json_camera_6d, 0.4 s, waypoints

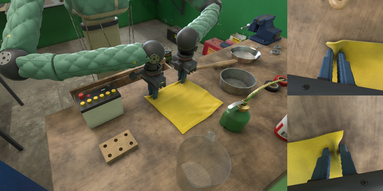R 43 -4 717, 5 72 70, -58 -55 60, 19. L 186 -77 782, 5 71 70, 58 55 -60, 9. Base. Camera 1396, -5 -71 -70
{"right": {"position": [0.043, -0.004, 0.717], "rotation": [-0.813, 0.434, -0.387, -0.579, -0.547, 0.605], "gripper": 0.019}, "left": {"position": [0.186, -0.077, 0.782], "rotation": [0.816, -0.434, 0.381, 0.575, 0.551, -0.605], "gripper": 0.009}, "base": [0.000, 0.000, 0.000]}

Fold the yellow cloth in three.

{"right": {"position": [0.047, 0.002, 0.714], "rotation": [-0.814, 0.434, -0.387, -0.579, -0.550, 0.602], "gripper": 0.000}, "left": {"position": [0.190, -0.071, 0.778], "rotation": [0.822, -0.425, 0.380, 0.568, 0.554, -0.608], "gripper": 0.004}, "base": [0.000, 0.001, 0.000]}
